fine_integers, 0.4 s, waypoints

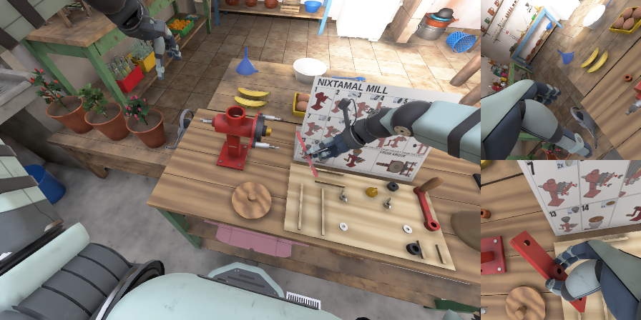R 519 -109 137, -30 84 -46, 46 -30 -84, 22, tips 12 25 104, 19 59 105, 5 59 105, -8 36 47. L 556 306 346, 0 0 -100, -100 0 0, 81, tips 13 10 103, 18 -89 104, 3 -89 105, -11 -90 102. Base. Camera 126 17 607, 56 13 -82, 23 -97 0
51950,-10882,13746,-19300,-6837,-2,2199,1170,2454,10352,1925,5905,10543,499,5921,10494,-826,3612,4685,55646,30615,34552,22163,-22240,27,8060,1261,1030,10331,1773,-8899,10427,338,-8948,10526,-1055,-9013,10209,0,0,0

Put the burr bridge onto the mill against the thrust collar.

53807,-9371,15869,-17311,-2581,-4,715,1489,5092,9183,1783,4364,10104,456,4469,9927,-824,3615,4677,55620,30598,34570,22162,-22241,35,8060,1261,1028,10332,1773,-8899,10427,338,-8948,10526,-1055,-9013,10209,-2,7,1
